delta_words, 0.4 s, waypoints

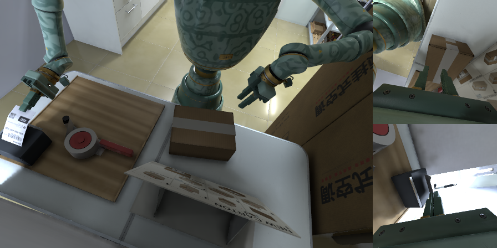R -480 577 412, -30 25 -92, -7 -97 -24, 0. L 262 507 463, -37 93 2, -6 0 -100, 31. Base. Camera 723, 10 82 56, 99 -12 0

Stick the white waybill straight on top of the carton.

R right 1 up 35 tipaway 0 L up 34 near 1 tipaway 0 B500500500
